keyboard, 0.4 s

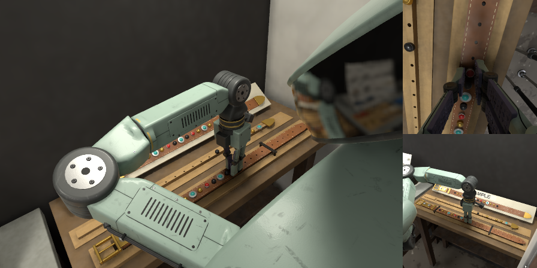R 44 544 563, 0 100 0, 73 0 -68, 15. Base. Camera 576, -5 60 80, 100 8 0

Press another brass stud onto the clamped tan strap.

> r8 w1 z11
